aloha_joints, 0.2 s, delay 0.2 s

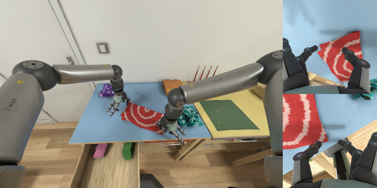R joints 109 32 -124 129 -65 -5 -58, 408 -163 834, 7 -4 -100, -50 -86 0, 44, tips 0 -32 144, 23 103 129, 0 30 146, -23 102 129. L joints 101 20 -116 81 -69 14 -83, 597 130 840, 0 -1 -100, 59 -81 0, 66, tips 0 43 144, 23 -102 129, 0 -41 146, -23 -101 130. Torso joints 677. Base. Camera 138 -2 1408, 72 -2 -69, -3 -100 0
[1.756, 0.345, -2.026, 1.405, -1.203, 0.237, -1.446, 0.52, 0.000, 0.043, 0.144, 0.023, -0.102, 0.129, 0.000, -0.041, 0.146, -0.023, -0.101, 0.130, 1.908, 0.558, -2.157, 2.251, -1.128, -0.095, -1.008, 0.35, 0.000, -0.032, 0.144, 0.023, 0.103, 0.129, 0.000, 0.030, 0.146, -0.023, 0.102, 0.129, 0.677, 0.000, 0.000, 0.000]

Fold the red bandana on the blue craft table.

[1.698, 0.327, -1.980, 1.380, -1.223, 0.188, -1.188, 0.53, 0.000, 0.043, 0.144, 0.023, -0.103, 0.129, 0.000, -0.041, 0.146, -0.023, -0.103, 0.129, 1.908, 0.558, -2.157, 2.251, -1.128, -0.095, -1.007, 0.35, 0.000, -0.032, 0.144, 0.023, 0.103, 0.129, 0.000, 0.030, 0.146, -0.023, 0.103, 0.130, 0.677, 0.000, 0.000, 0.000]
